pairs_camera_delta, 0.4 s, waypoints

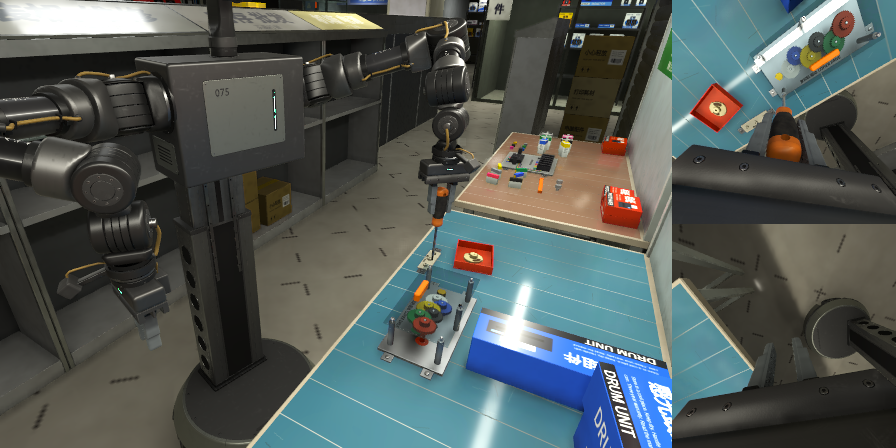R -314 190 680, -1 89 45, -70 -33 63, 24. L 255 -40 996, -1 90 44, -97 9 -21, 33. Base. Camera 661, 2 -89 -45

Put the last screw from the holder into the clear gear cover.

R: position x=+0 y=+0 z=+0 | L: position x=-2 y=+7 z=+6 rotation rx=-0.2 ry=+13.6 rz=+6.8 grip=-31 | base forward=+0 left=+0 turn_left=+0.0
